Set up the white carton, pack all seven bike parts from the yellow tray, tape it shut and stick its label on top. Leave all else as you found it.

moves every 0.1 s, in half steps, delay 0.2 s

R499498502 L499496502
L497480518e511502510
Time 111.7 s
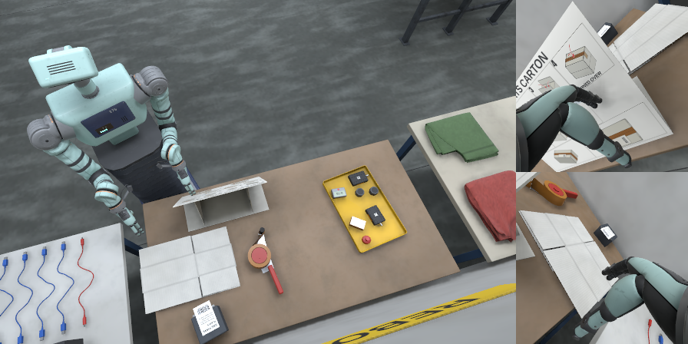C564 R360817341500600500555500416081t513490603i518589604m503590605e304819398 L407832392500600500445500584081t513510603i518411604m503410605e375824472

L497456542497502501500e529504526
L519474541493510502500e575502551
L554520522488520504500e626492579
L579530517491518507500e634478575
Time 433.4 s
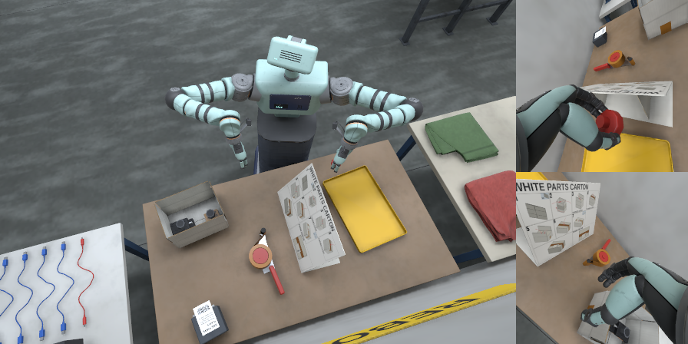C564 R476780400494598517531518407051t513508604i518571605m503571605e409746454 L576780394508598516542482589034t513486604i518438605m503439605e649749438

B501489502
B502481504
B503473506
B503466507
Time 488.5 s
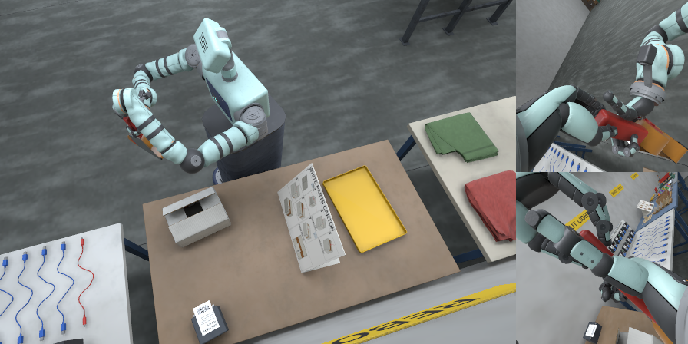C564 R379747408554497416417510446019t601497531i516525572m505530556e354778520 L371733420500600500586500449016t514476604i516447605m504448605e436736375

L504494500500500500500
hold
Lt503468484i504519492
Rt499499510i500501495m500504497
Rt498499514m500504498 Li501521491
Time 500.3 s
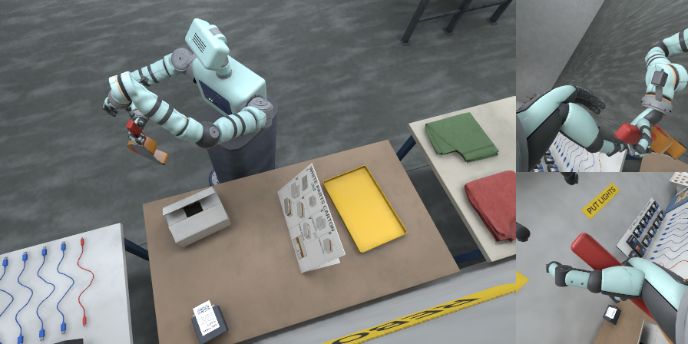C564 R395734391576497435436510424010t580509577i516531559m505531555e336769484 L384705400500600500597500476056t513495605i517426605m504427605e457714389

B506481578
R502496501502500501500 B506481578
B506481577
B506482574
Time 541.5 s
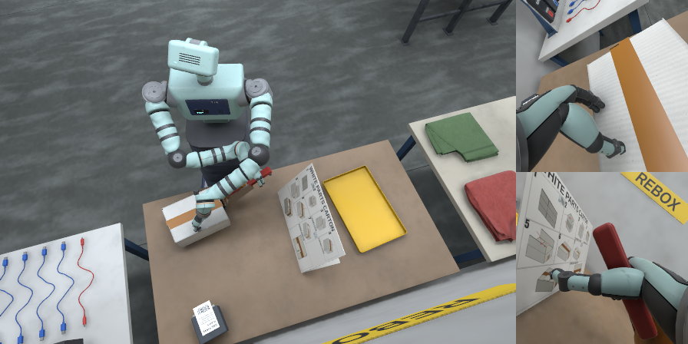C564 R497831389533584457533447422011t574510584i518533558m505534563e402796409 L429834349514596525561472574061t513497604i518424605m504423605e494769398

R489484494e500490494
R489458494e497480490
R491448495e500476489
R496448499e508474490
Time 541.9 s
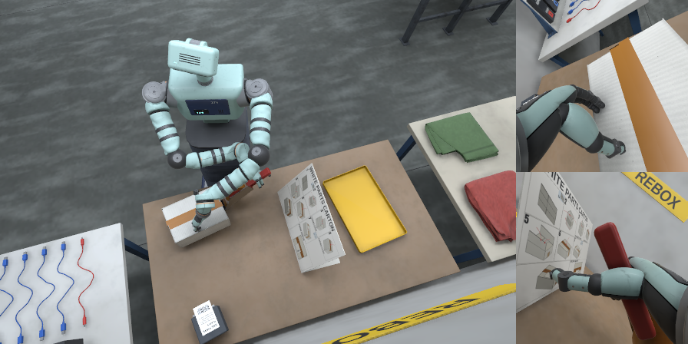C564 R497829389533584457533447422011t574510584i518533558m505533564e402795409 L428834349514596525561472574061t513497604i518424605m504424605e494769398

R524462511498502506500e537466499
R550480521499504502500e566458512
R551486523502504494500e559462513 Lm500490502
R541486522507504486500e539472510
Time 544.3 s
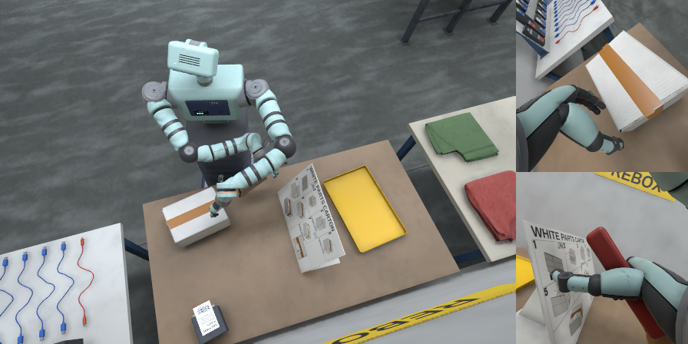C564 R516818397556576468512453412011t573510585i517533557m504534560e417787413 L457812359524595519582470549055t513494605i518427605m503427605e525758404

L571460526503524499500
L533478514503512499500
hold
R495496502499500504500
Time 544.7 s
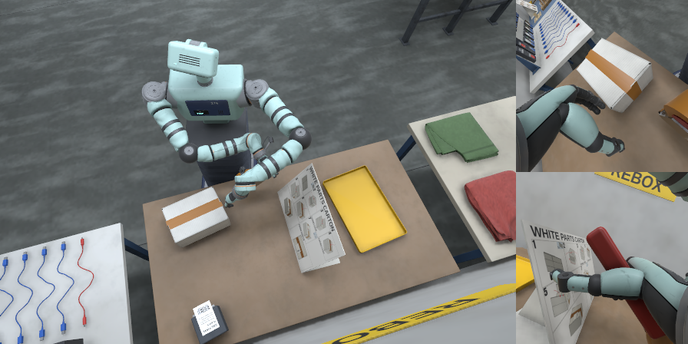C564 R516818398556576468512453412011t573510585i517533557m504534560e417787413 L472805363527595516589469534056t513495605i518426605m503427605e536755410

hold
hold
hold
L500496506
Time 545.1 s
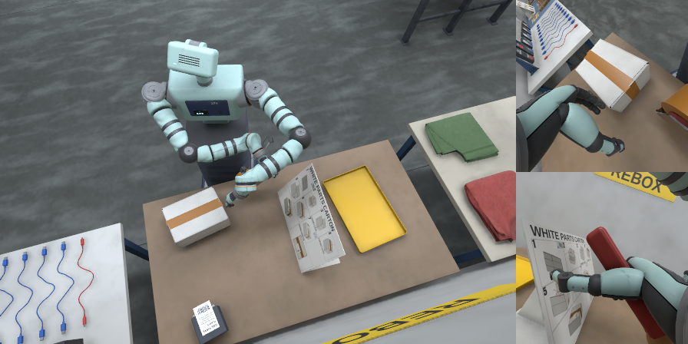C564 R516818397556576467512453413011t573510585i517533557m504534560e417787413 L472805363527595516589469533056t513495605i518426605m503427605e536755410

hold
L497496503
hold
hold
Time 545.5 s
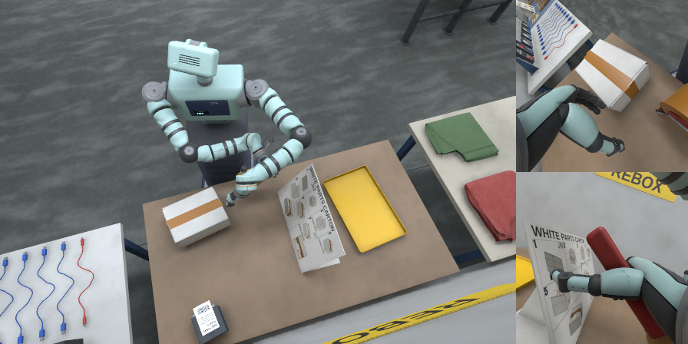C564 R516818398556576467512453413011t573510585i517533557m504534560e417787413 L472805364527595516589469533056t513495605i518426605m503427605e536755410

R474460490505500493500e474466473 L482456508497500503500
R451424477509500482500e445444452 L467416515495498507500
R439414475510502478500e429468456 L458404516497498508500
R434416476511502476500e425500468 L458404516497498508500
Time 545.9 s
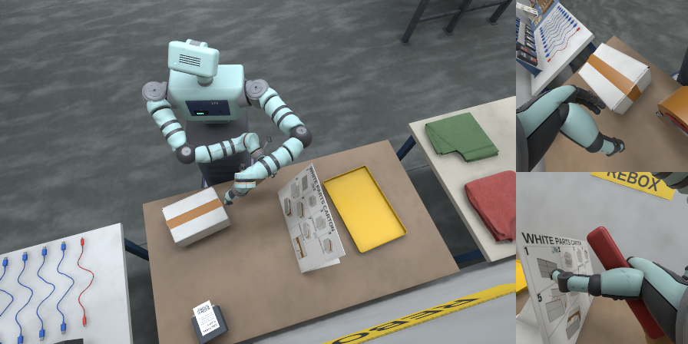C564 R511810395562572470509455411011t573510585i517533557m504534560e411782407 L469796365524596514590472535056t513495605i518426605m503427605e535750410

R434416476509500476500e422500473 L460404515495498507500
R434420476509500476500e421490477 L460404515495498507500
R432424477509500476500e420506485 L460406517497498509500
R427428477509500476500e422538499 L458406516497498509500
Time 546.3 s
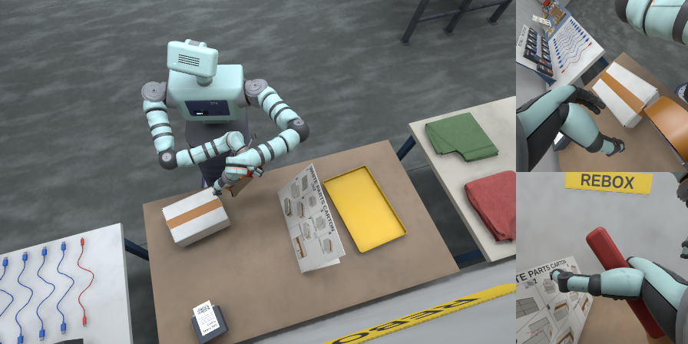C564 R498792389576560475500462407011t573510585i517533557m504534560e393781401 L459775367519597512590478537056t513495605i518426605m503427605e531740411

R423432478509500476500e426556511 L457408514495498509500
R421436477509500476500e426538511 L452408514495498509500
R419440476510500474500e421512507 L451410516495498509500
R418442478510500472500e416502507 L449412515494498511500
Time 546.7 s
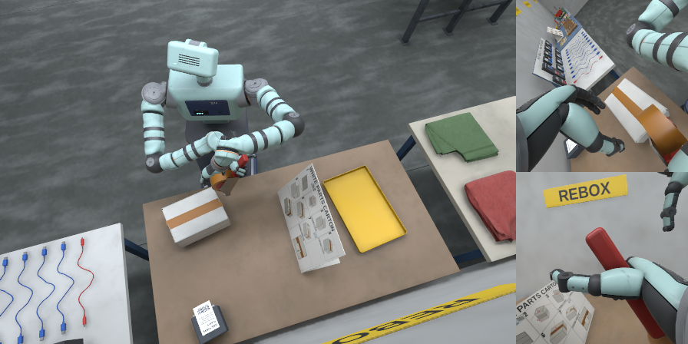C564 R481777383587545480493471405011t573510585i517533557m504534560e377791402 L450754370512599509591486539056t513495605i518426605m503427605e524730411

R418446478510500472500e417502512 L448412515492496510500
R418450478513498471500e420508519 L449414517492496510500
R423452478513498471500e436528529 L449420517492496510500
R425454478511498470500e445530533 L453430517492496510500
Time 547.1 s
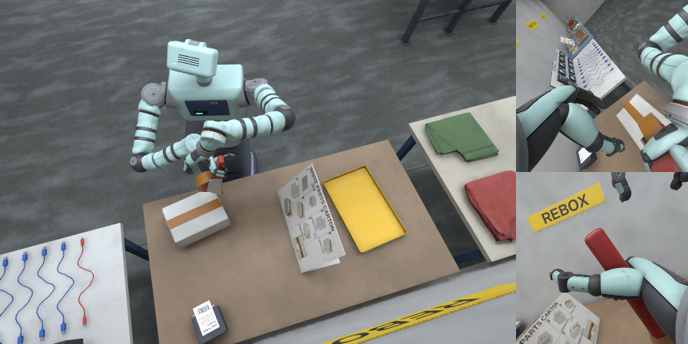C564 R463765378596525484489482402012t573510585i517533557m504534559e359792405 L438735372505600504591494541056t513495605i518426605m503427605e515721413

R427456477512498468500e444518530 L474458512
R436462478511498470500e450510526 L493486506
R464478487506500483500e471504515
R492490497e490500503
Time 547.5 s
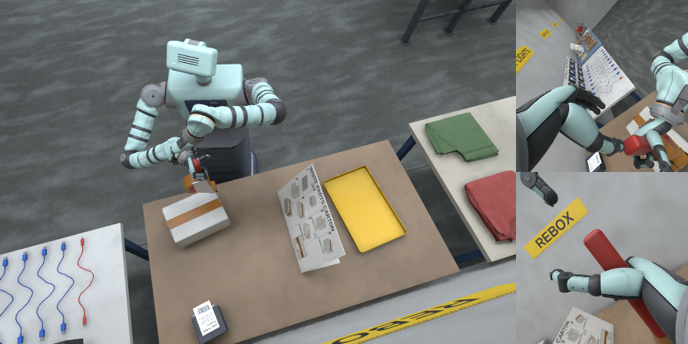C564 R447756372599502488488495401012t573510585i517533557m504534559e347798412 L431726374500600500590499543056t513495605i518426605m503427605e509716414

Re498498499
hold
hold
hold
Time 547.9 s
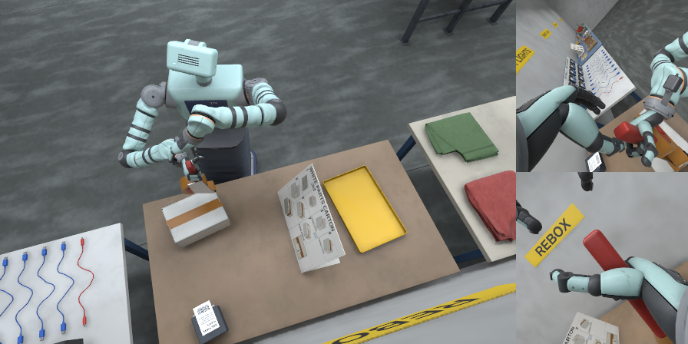C564 R446755371599499487487496401012t573510585i517533557m504534558e346798413 L431726374500600500590500543056t513495605i518426605m503427605e509716414

R499498504502500501500
hold
R501498503 L501498503
hold
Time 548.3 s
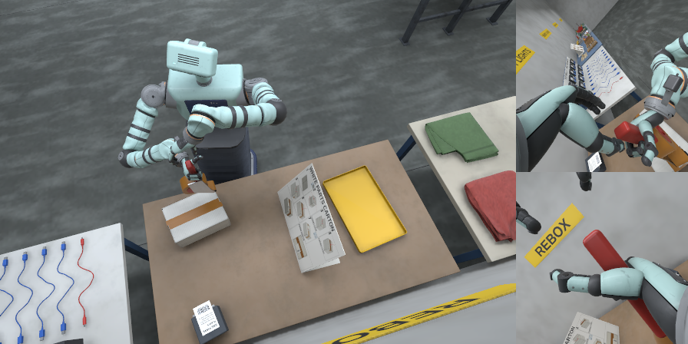C564 R446755372599499487487496401012t573510585i517533557m504534558e346798413 L431726374500600500590500543056t513495605i518426605m503427605e509716414

hold
hold
Rt512496487i500503496m501500492
Rt512490486m502500491
Rt512484484m503501491
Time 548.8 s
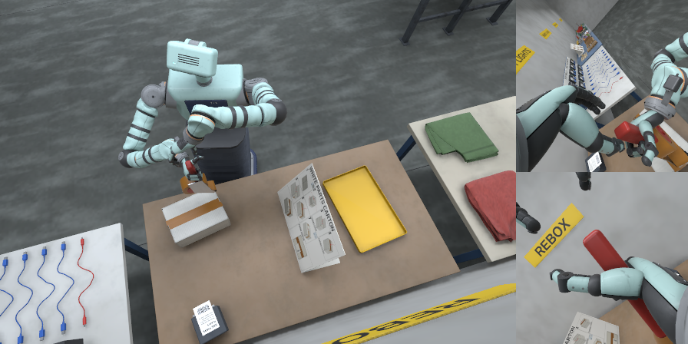C564 R446755372599499487487496401012t575508583i517533557m504534558e346798413 L431726374500600500590500543056t513495605i518426605m503427605e509716414

Rt508486486i501502495m504501491
Rt506491488m503501491
Rt505500492m502501491
Rt505509497m500502492
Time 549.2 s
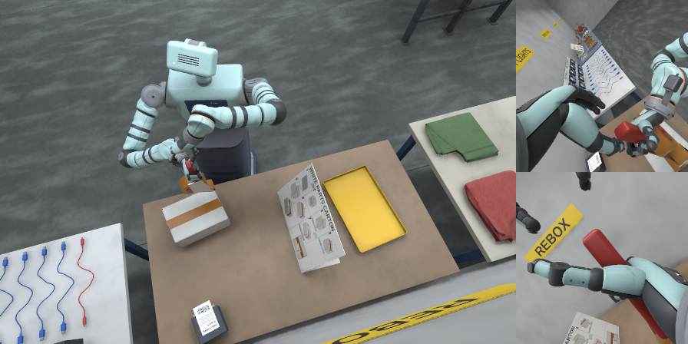C564 R446755372599499487487496401027t589493564i517532556m506531555e346799413 L431726374500600500590500543056t513495605i518426605m503427605e509716414

Rt504510498i500503496m498502493
hold
hold
L501528503
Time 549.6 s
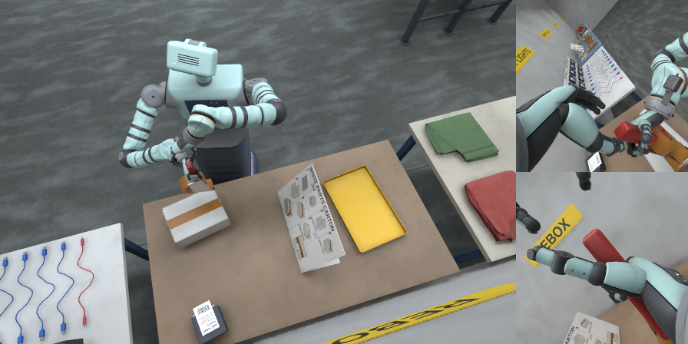C564 R446755372599499487487496401018t594501560i517532555m504531555e346799413 L431726374500600500590500543056t513495605i518426605m503427605e509716414

L503558503
R501496503 L503560503
L503552503
L500544504e515518495
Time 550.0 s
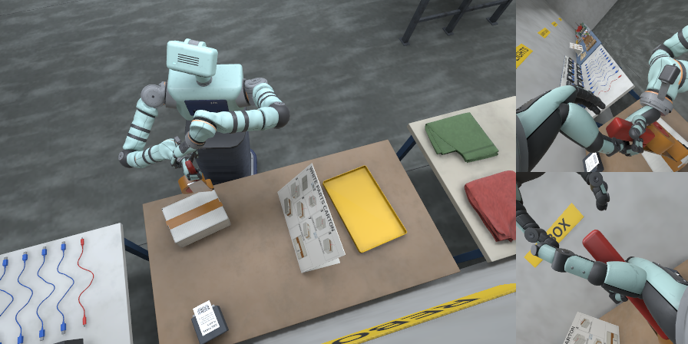C564 R446755372599499487487496401017t594502559i517532555m504531555e346799413 L432736374500600500590500543056t513495605i518426605m503427605e514721412

L500532504
L500516504
hold
hold
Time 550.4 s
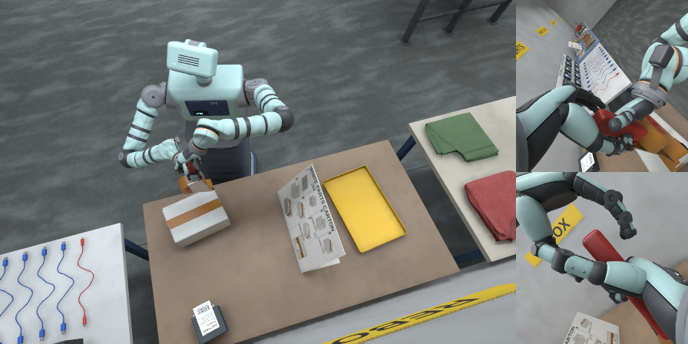C564 R446755372599499487487496401017t594502559i517532555m504531555e346799413 L432744374500600500590500543056t513495605i518426605m503427605e516724411

hold
Lt500495500i500505500m500505500
hold
Lt500495500i500505500m500505500
Lt500496500i500505500m500505500
Lt500496500i500505500m500505500
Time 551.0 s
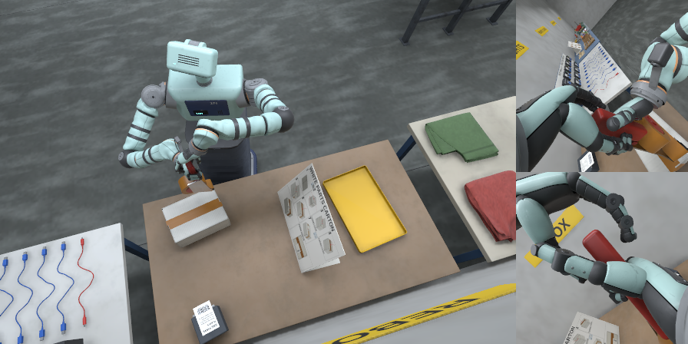C564 R446755372599499487487496401017t594502559i517532555m504531555e346799413 L432744374500600500590500543048t513491605i517430605m504431605e516724411

Lt500496500i500505500m500505500
Lt500496500i500505500m500505500
Lt500496500i500505500m500505500
Lt500496500i500505500m500505500
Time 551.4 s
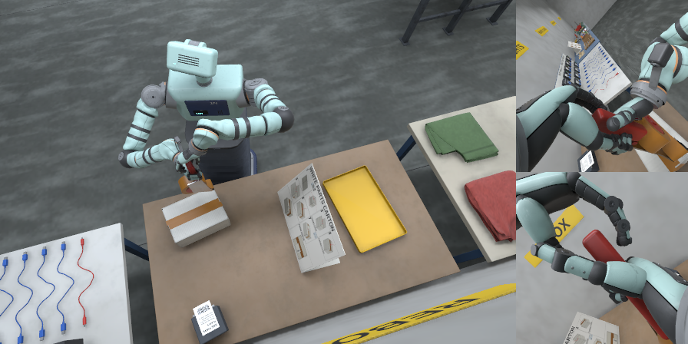C564 R446755372599499487487496401017t594502559i517532555m504531555e346799413 L432744374500600500590500543038t513487605i517436605m504437605e516724411

Lt500496500i500505500m500505500
Lt500495500i500505500m500505500
Lt500495500i500505500m500505500
Lt500495500i500506500m500501500
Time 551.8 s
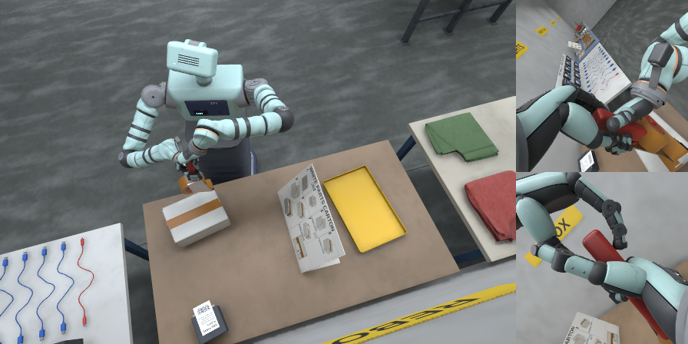C564 R446755372599499487487496401017t594502559i517532555m504531555e346799413 L432744374500600500590500543028t513482605i517442605m504442605e516724411

Lt500495500i500501500
Lt500495500
Lt500495500
Lt500489497i500512497m500506498
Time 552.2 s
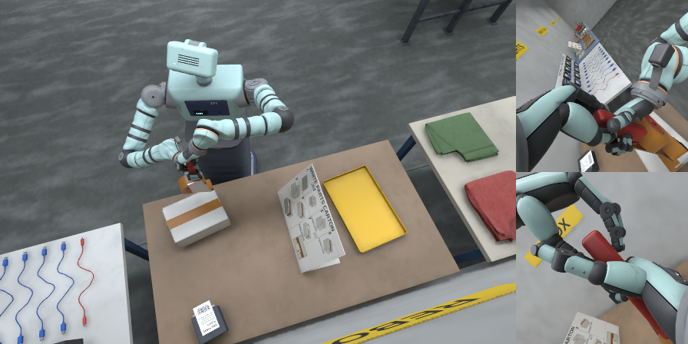C564 R446755372599499487487496401017t594502559i517532555m504531555e346799413 L432744374500600500590500543020t513477605i518445606m504444606e516724411

Lt502477491i499521493m500511496
Lt504468483i499527488m500514494
hold
Lt504467483i499526488m501514494
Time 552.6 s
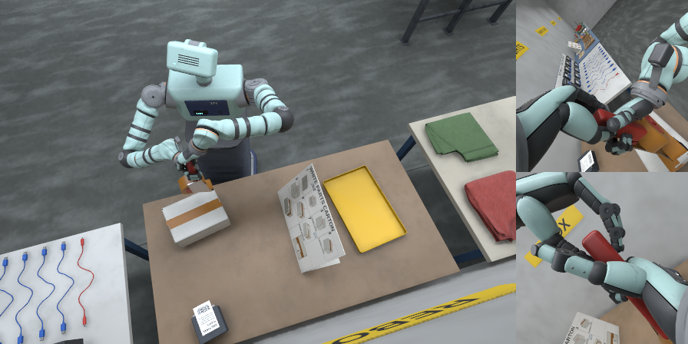C564 R446755372599499487487496401017t594502559i517532555m504531555e346799413 L432744374500600500590500543017t513475605i517446606m503445605e516724411

hold
Lm501513495
hold
hold
Rt506496482i500498505m500499508
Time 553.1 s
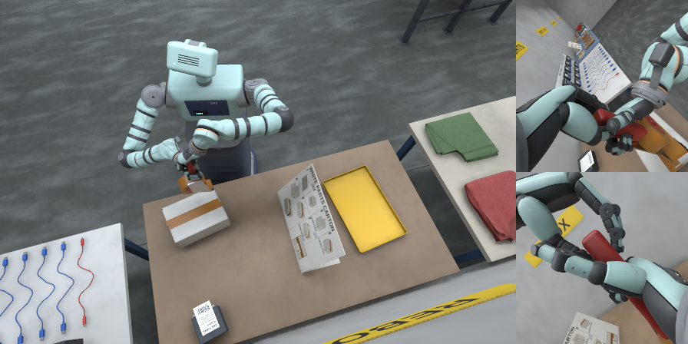C564 R446755372599499487487496401017t594502559i517532555m504531555e346799413 L432744374500600500590500543016t513475604i519447606m504446605e516724411

Rt505492479i500498506m501501510
Rt504494479i501502510m500502511
Rt502498480i502503511m500504511
Rt501500485i502504511m500505511
Rt500499493i501506510m500506511
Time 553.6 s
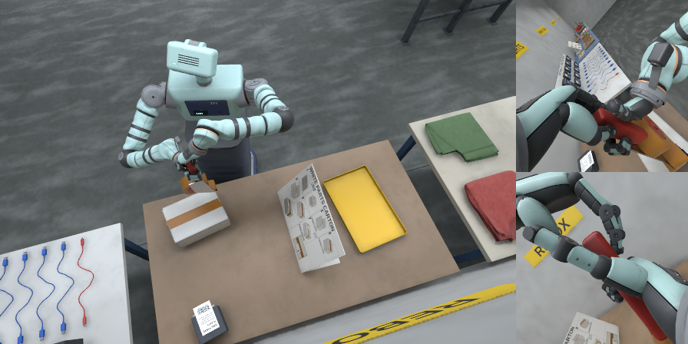C564 R446755372599499487487496401022t600496540i517531562m505531564e346798413 L432744374500600500590500543016t513475604i519447606m504446605e516724411

Rt500500498i499507510m500507511
Rt500500504i499506509m500506509
Rt500500509i499500505m500504507
Rt498498512i500497503m500502506
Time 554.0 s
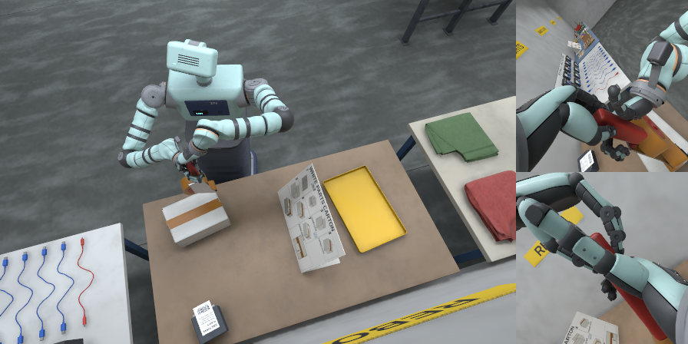C564 R446755372599500487487496401030t601496528i518538577m505538580e346798413 L432744374500600500590499543016t513475604i519447606m504446605e516724411

Rt496497514i500497503m500501505 Lt505466483
Rt496497512i500499504m500501505
Rt498498506i500500504m500501505
R497496501t501501497i500501504m500502505
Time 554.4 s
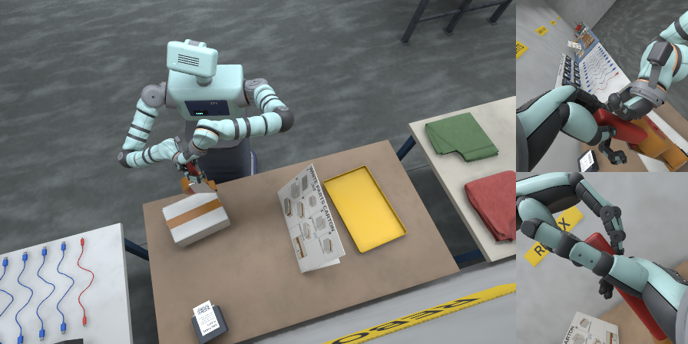C564 R446755372599500487487496401033t598494542i518537583m504541588e346798413 L432744374500600500590499543016t513475604i519447606m504446605e516724411

R494496500t504504489i500501505m500502505e490496503
R492498499499500497500t503504494i500502505m500502505e488496504
R492498499t501503498i500502505m500502505e488498504
R488496498t501501496i500503505m500503505e487496506
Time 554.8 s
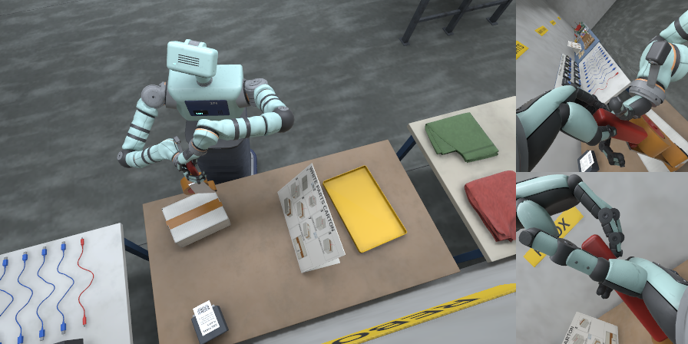C564 R445755371599500487487496401033t600496539i518538589m504544594e344797413 L432744374500600500590499543016t513475604i519447606m504446605e516724411

R484496496t500498497i500503505m499505505
R478496496t499497498i500504505m499506505
R470496493t499496500i500505504m499506505 Lt506466483i497525488
R461494490i500505504m500505504
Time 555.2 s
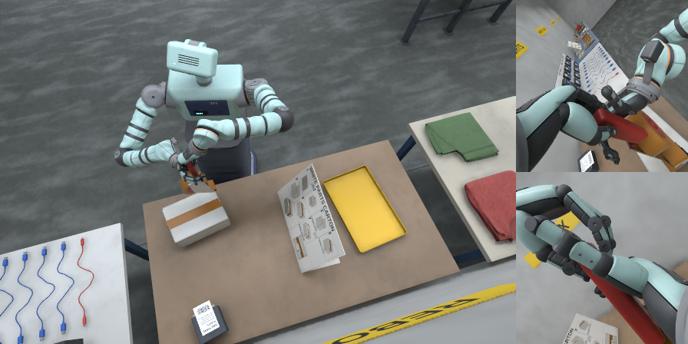C564 R441755370599499487487496401034t601498536i518541596m504548601e341796415 L432744374500600500590499543016t513475604i519447606m504446605e516724411

R448494485t500499501i500505504
R431494479i500504503
R422492475i500504503
R450492486i500504503
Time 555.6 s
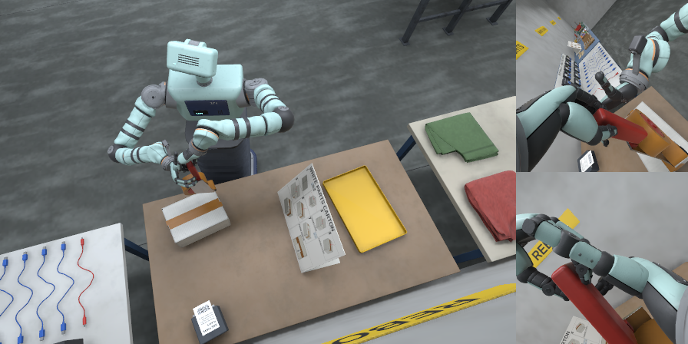C564 R431754366599499487487496401040t601498539i518548601m504554605e330792421 L432744374500600500590499543016t515475604i518447606m504446605e516724411

R484496498i500504503
Ri500504502
R506496502i500502501
hold
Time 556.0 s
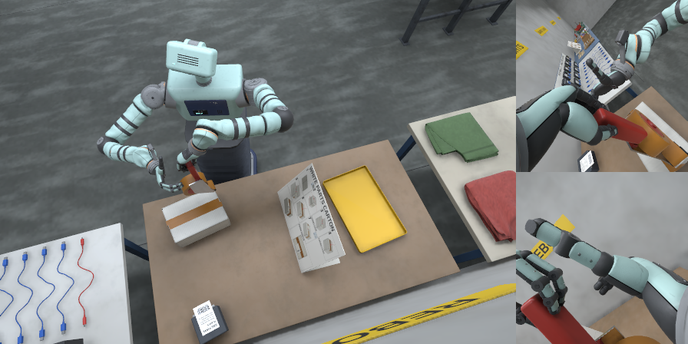C564 R422754363599498487487496401042t601499540i518553605m504554606e324789424 L431744374501600500590499543016t515475604i518447606m504447605e516724411

B500502493
B501505481
B501509467
B501513455
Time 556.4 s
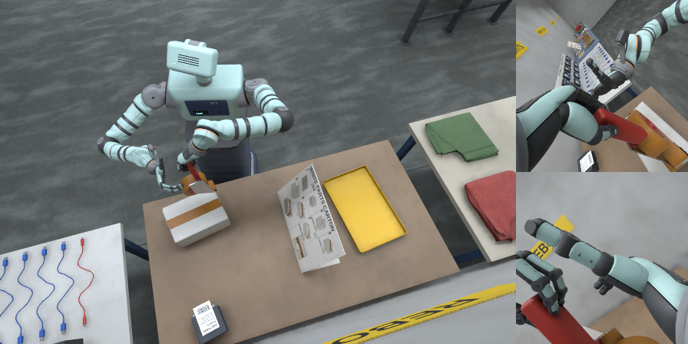C564 R420754363599499486486496401043t601499539i518554605m504554606e324788427 L430744374501600500591499541016t515475604i518447606m504447605e515724409

B502516445
B502518437
B502520431
B503520428
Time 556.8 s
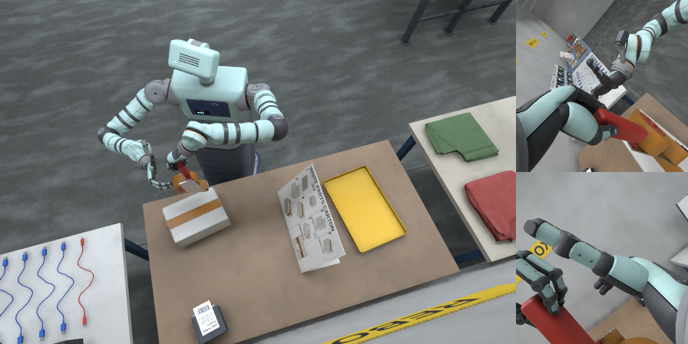C564 R408754366596499471471496404044t601498539i518554605m504554606e322788445 L419744376501600500596499527016t515475604i518447606m504447605e508724396

B503520428
B503519431
B503518436
B502516444
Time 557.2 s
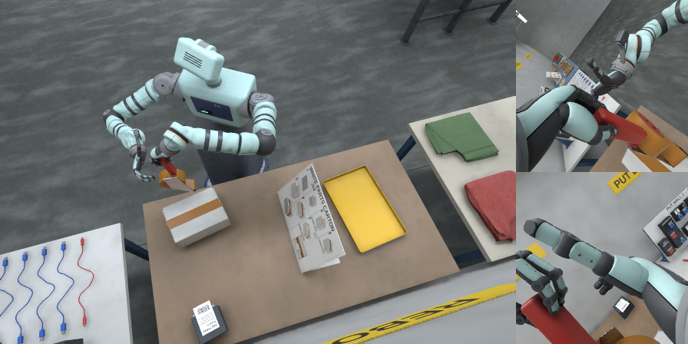C564 R391754374587499451451496413044t600498539i518554605m504554606e324788470 L404744380501600500600499506016t515475604i518447606m504447605e494724381

Lt503466483 B501513453
B501510465
B501507478
B500503491
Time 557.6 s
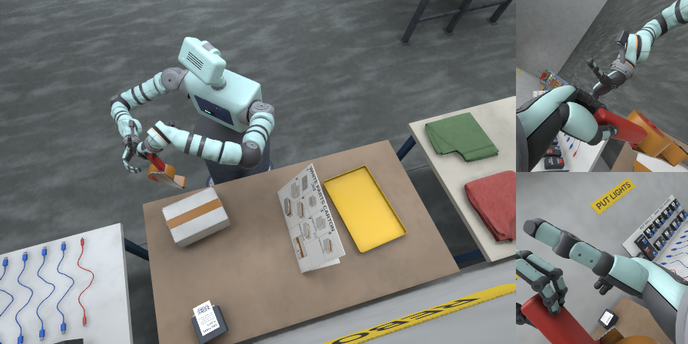C564 R379754381578499437437496422044t600498539i518554605m504554606e329788486 L393744386501600500599499489016t515475604i518447606m504447605e484724373

hold
hold
hold
hold
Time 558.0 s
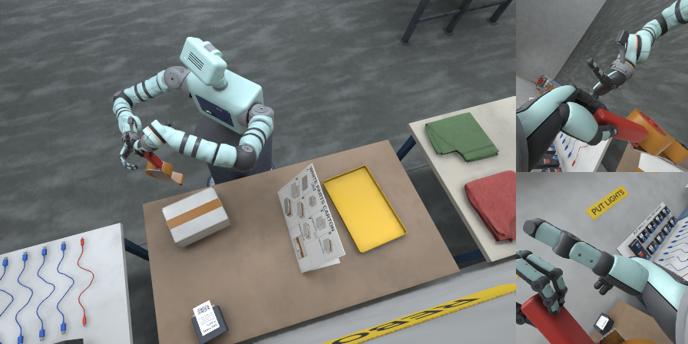C564 R377754383576499435435496424044t600498539i518554605m504554606e329788488 L392744387501600500599499487016t515475604i518447606m504447605e483724372

hold
R504498501 L504498501
R502508501e512542485 L502510501e489530490
R503524499e522582474 L501522498e482556480
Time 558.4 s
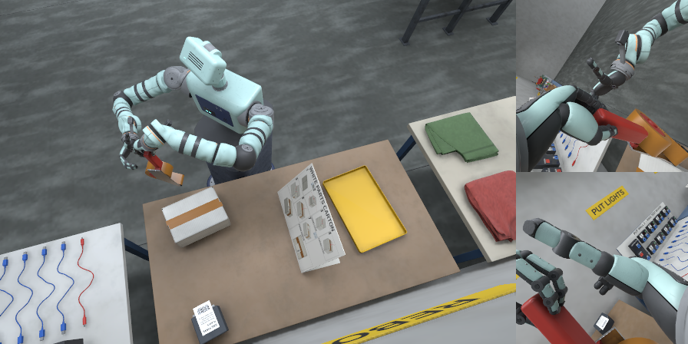C564 R377754383576499435435496424044t600497539i518554605m504554606e329788488 L391744387501600500599499487016t514475604i518447606m504446605e483724372

R501530498e522588470 L501528498e482562480
R502518501e518568475 L504516501e486544486
R505502504e515540482 Le491522495
Re510514491
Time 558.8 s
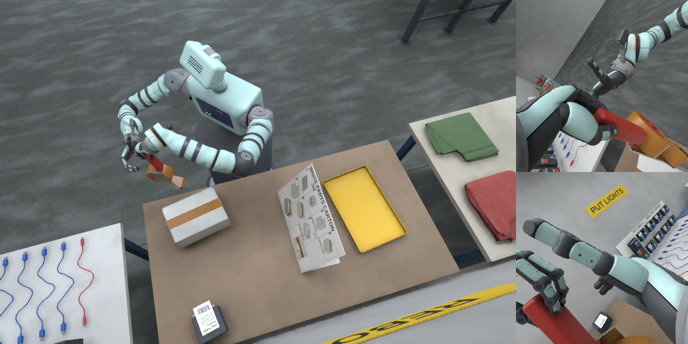C564 R377759383576499435435496424044t600497539i518554605m504554606e333802484 L391750387501600500599499487016t514475604i518447606m504446605e480733369

hold
L505494504
R502498501 L502496501t502466483
R499498504501498503500 L504496489498502499500
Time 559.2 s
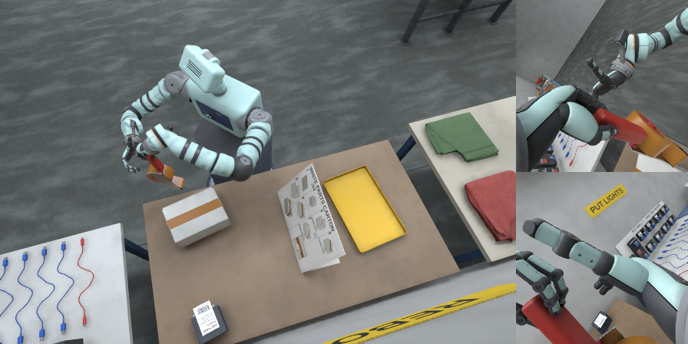C564 R378759383576499435435496424045t600497539i518554605m504554606e335807481 L392750387500600500599500487016t514475604i518447606m504446605e480736368

R489498517508494514500 L519488456490512503500
R484500532516490525500 L535480423485520505500
R482498538519488530500 L544480410483520506500
R482498538517488530500 L550484410481518506500
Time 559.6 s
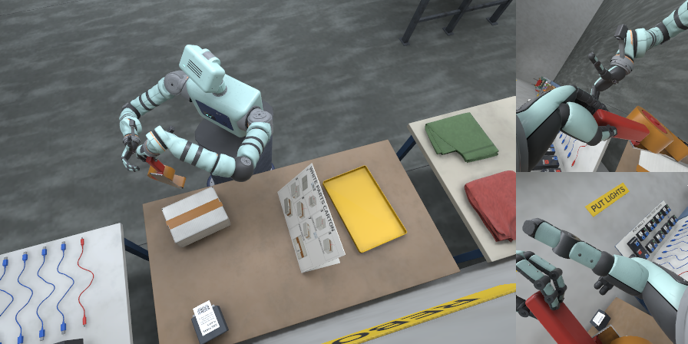C564 R376760386578507438438495422045t600497539i518554605m504554606e329798488 L394749380499600495598500480016t513475604i518447606m504446606e483738366

R482498538517488530500 L556488412481516506500
R480498537519488530500 L561492416481512506500
R480498537519488530500e494450528 L567498423481506506500
R482500538519488530500 L574502427481502506500
